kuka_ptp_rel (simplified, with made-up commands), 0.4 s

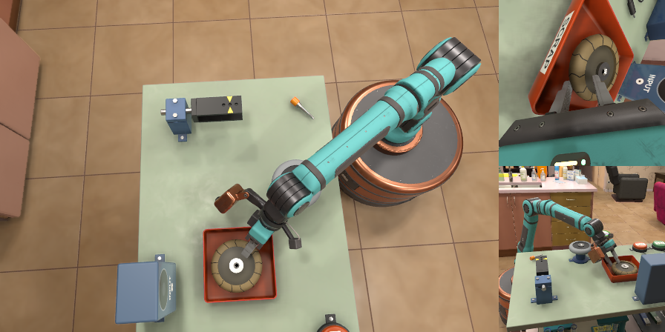R joints -48 16 78 10 48 73, 635 692 1026, 31 55 -78, 38 68 63, 40. Camera 633 750 1996, 4 -28 -96, -99 -17 0

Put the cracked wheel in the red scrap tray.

PTP_REL {A1 0.11, A2 -1.02, A3 -0.43, A4 -0.14, A5 1.45, A6 0.20}
GRIP(39.9)
